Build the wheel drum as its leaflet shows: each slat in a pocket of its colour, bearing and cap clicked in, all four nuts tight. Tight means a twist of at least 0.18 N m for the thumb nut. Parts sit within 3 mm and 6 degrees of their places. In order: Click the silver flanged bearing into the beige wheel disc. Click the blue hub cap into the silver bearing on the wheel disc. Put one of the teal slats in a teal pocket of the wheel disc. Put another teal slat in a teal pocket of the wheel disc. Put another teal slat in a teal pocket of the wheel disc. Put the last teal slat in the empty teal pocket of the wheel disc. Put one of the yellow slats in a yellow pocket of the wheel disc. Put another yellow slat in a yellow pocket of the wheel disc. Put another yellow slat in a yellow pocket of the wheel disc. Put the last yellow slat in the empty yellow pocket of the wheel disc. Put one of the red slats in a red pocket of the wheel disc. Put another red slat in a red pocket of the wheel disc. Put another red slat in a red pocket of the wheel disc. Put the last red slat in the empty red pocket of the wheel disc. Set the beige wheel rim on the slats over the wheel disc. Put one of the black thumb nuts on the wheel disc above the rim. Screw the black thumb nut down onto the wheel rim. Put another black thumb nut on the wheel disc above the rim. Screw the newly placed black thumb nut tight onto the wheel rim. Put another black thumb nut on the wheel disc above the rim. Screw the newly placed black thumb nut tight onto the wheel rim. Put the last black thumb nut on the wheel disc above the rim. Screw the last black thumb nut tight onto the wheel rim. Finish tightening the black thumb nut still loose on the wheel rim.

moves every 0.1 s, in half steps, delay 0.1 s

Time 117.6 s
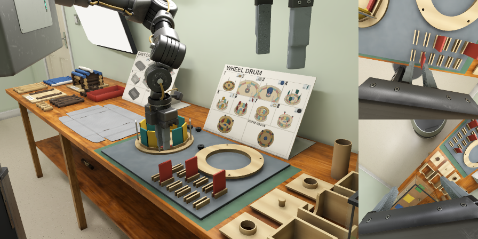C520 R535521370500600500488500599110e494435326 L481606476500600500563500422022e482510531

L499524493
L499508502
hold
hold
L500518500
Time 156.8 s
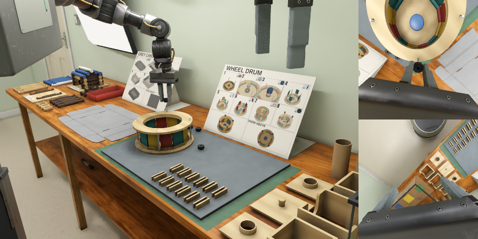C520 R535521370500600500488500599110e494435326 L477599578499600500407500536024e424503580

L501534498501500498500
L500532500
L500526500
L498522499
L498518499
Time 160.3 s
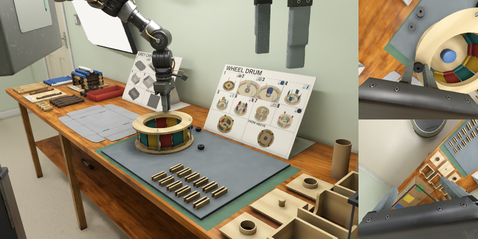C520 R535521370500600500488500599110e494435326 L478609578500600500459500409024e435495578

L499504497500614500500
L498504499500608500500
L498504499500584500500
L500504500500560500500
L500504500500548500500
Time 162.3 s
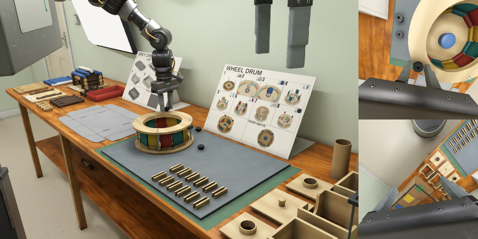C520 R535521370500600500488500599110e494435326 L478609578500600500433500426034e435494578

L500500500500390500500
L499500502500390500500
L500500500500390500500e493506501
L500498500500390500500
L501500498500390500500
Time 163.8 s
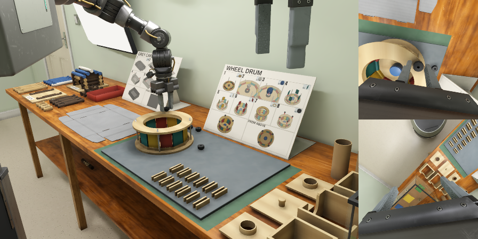C520 R535521370500600500488500599110e494435326 L478609578501600500574500567034e429502579

L500500500500388500500
L500500500500390500500e498506499
L498500499500388500500
L500498500500390500500
L500500500500390500500
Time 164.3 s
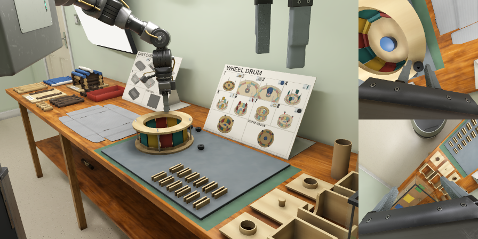C520 R535521370500600500488500599110e494435326 L478609578500600500483500599034e427504579

L500500500500390500500
L501500498500388500500
L500500500500394500500e498504499
L500500500500426500500
L500498500500468500500
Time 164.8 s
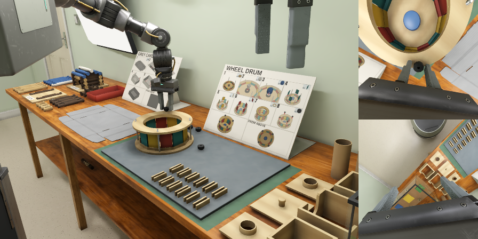C520 R535521370500600500488500599110e494435326 L477609578500600500408500539034e426507578

hold
hold
L500500500500500500466
hold
hold
hold
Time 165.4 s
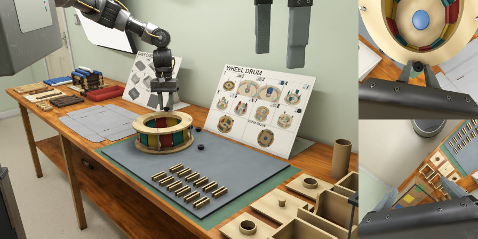C520 R535521370500600500488500599110e494435326 L477609578500600500403500526026e426507578

hold
L500502500500510500500
L500504500501524498500
L500504500500554500500
L500504500500586500500
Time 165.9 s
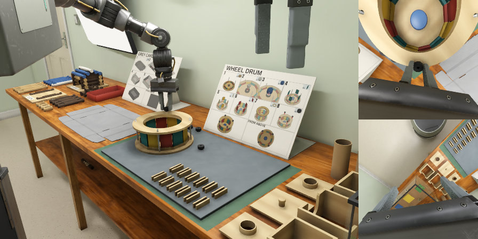C520 R535521370500600500488500599110e494435326 L477609578500600500406500533024e426507578

L501504498500606500500
L501504498500610500500
L501504498498610499500
L501504498499612502500
L501504498499612502500e512490500
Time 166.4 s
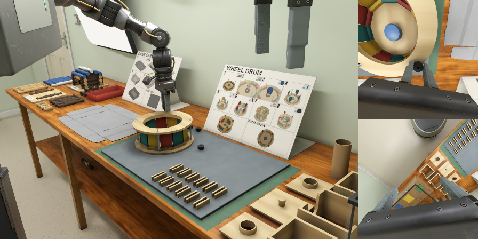C520 R535521370500600500488500599110e494435326 L477609578500600500466500594024e427505578

L501504498500612500500
L501504498498612499500
L501504498497610501500
L501504498500612500500
L501504498500612500500e512488500
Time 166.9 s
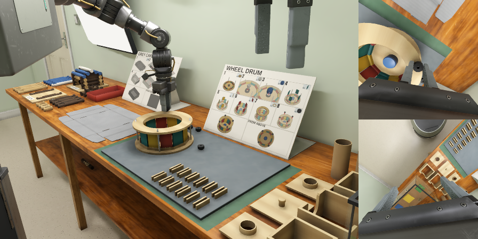C520 R535521370500600500488500599110e494435326 L477609578500600500561500580024e428503579

L499504497499612502500
L499504497499610502500
L500504496499610502500
L499504497499612502500
L499502497499612502500
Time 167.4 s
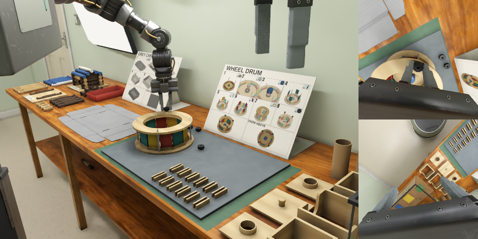C520 R535521370500600500488500599110e494435326 L477609579500600500600500492024e430500579

L499502497500612500500
L499502497500610500500e512488500
L499502497499610502500
L499502497500612500500
L499502497500610500500
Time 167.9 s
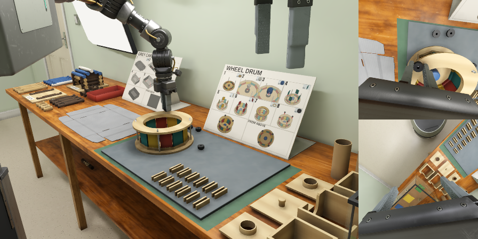C520 R535521370500600500488500599110e494435326 L478609578500600500547500412024e432497579

L499502497500608500500
L499502497500610500500
L498502499500610500500e517488498
L498502499500612500500
L498502499500610500500
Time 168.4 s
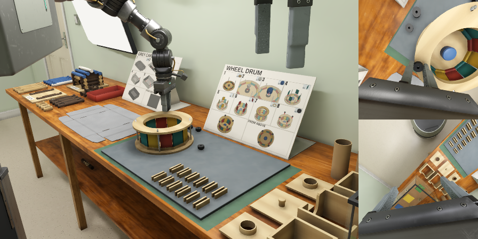C520 R535521370500600500488500599110e494435326 L478609578500600500451500413024e435495578

L498502499500610500500
L498502499500610500500
L498502499500606500510
L500502500500574500500
hold
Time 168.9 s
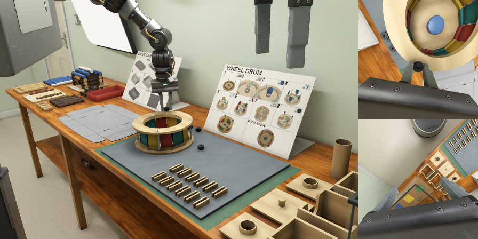C520 R535521370500600500488500599110e494435326 L477609578500600500400500493024e437492578

L500502500500506500500
hold
L500498500500488500500
L500498500500470500500
L498498499500438500500
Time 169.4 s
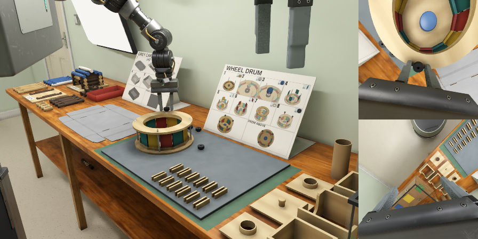C520 R535521370500600500488500599110e494435326 L478609578500600500400500504034e438492578

L498500499500410500500e495506502
L500500500500394500500
L500500500500390500500
L499500502502390501500
L500498500502390501500
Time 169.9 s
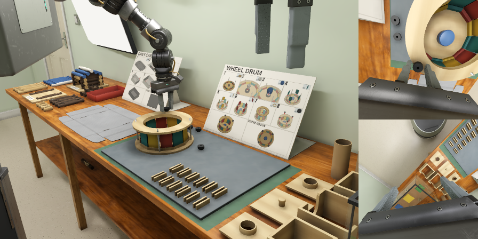C520 R535521370500600500488500599110e494435326 L477609578500600500426500432034e435494578

L500498500500388500500
L500500500501388498500
L500500500500388500500
L500500500500390500500e496506500
L500500500500388500500
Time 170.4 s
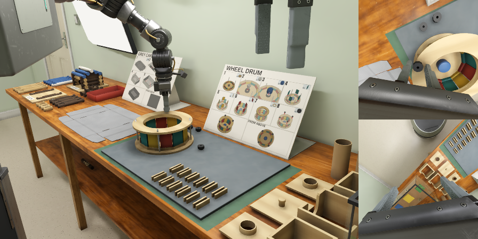C520 R535521370500600500488500599110e494435326 L477609578500600500518500402034e433497579

L501500498500390500500
L498500499500388500500
L498500499500390500500
L500500500500390500500
L500500500500390500500e500506500
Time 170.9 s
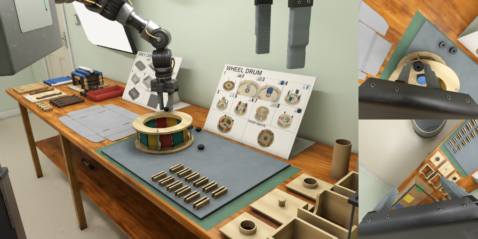C520 R535521370500600500488500599110e494435326 L477609578500600500593500463034e430499579

L500500500500390500500
L501500498500390500500
L500500500500388500500
L500498500500388500500
L500498500500390500500
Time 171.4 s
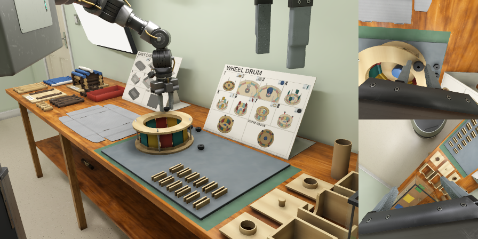C520 R535521370500600500488500599110e494435326 L478609578500600500581500559034e429502579

L500500500499390502500
L500500500500390500500
L500500500500390500500e496504500
L500500500500390500500
L500500500500390500500
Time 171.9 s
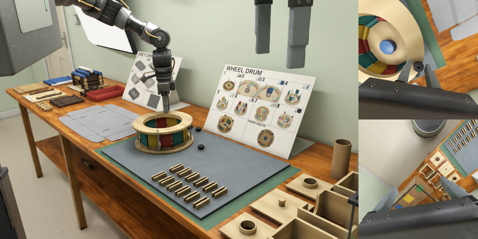C520 R535521370500600500488500599110e494435326 L477609578500600500493500600034e427504579

L498500499500390500500
L500500500500390500500
L501500498500390500500
L501500498500392500500e498506499
L500500500500426500500
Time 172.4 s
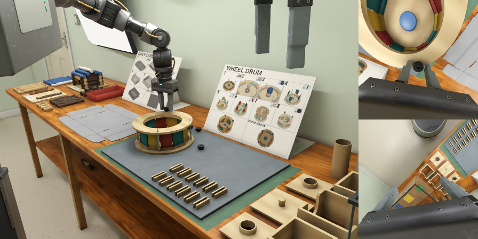C520 R535521370500600500488500599110e494435326 L478609578500600500412500547034e426507578

L500498500500468500500
hold
hold
L500500500500502500466
hold
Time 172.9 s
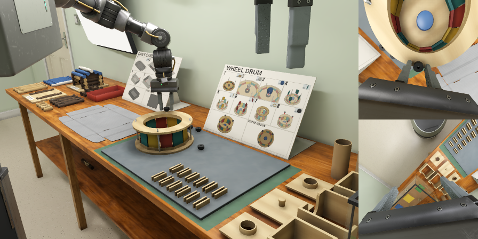C520 R535521370500600500488500599110e494435326 L478609578500600500401500516034e426507578

L500500500500500500500
hold
hold
hold
hold
hold
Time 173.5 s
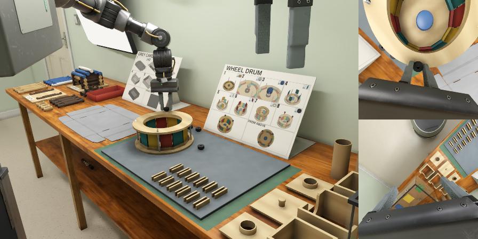C520 R535521370500600500488500599110e494435326 L478609578500600500401500516025e426507578

hold
L500502500500510500500
L500504500500524500500
L500504500500554500500
L500504500500588500500
L500504500500608500500
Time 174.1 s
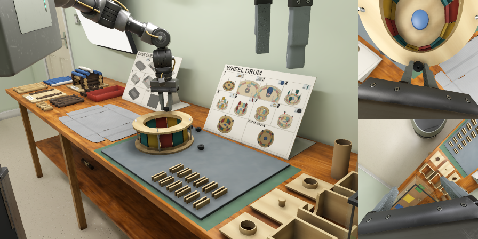C520 R535521370500600500488500599110e494435326 L477609578500600500406500534025e426507578

L500504500500614500500
L500504500500616500500e508486502
L501504498500614500500
L501504498500612500500
L501504498500614500500
